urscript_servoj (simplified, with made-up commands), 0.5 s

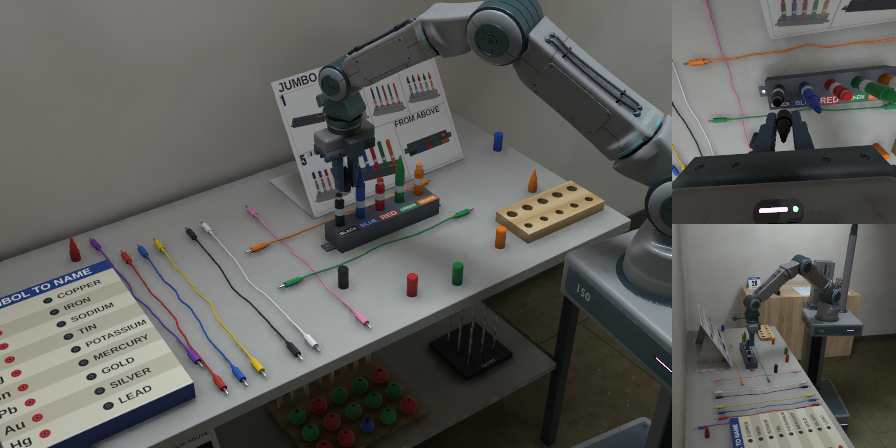R joints 52 50 -8 75 8 56 21, 395 -522 144, -1 1 -100, -99 -12 0, 19. Torso joints 549. Base. Camera 1008 775 1055, -34 -74 -58, -90 43 -2
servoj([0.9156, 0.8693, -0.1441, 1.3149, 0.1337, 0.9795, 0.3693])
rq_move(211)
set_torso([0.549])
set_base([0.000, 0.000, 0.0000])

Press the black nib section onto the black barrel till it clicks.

servoj([0.9197, 0.9137, -0.1417, 1.2325, 0.1341, 1.0142, 0.3677])
rq_move(254)
set_base([0.000, 0.000, 0.0001])
